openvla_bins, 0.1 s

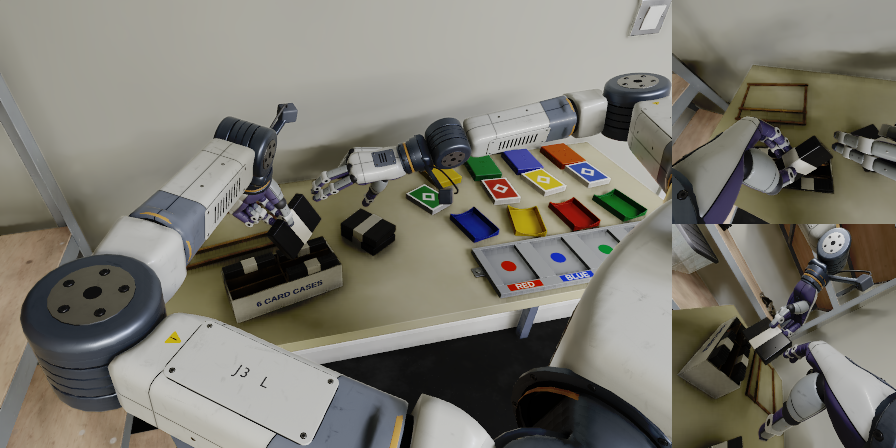R 14 -52 881, -53 47 70, -83 -12 -55, 96, tips 15 -12 123, 24 106 124, 6 106 126, -10 41 65, -21 39 59. L -98 -10 810, 48 62 62, 72 13 -68, 17, tips 15 -30 124, 24 -62 125, 6 -62 125, -10 -43 56, -22 -42 50. Base. Camera 671, -3 -78 -63

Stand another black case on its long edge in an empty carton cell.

129 128 131 126 128 123 255 128 128 128 128 128 128 128 128 128 128 128 128 128 128 128 127 129 127 130 127 136 5 128 128 128 128 128 128 128 128 128 128 128 128 128 128 128 128 128 128
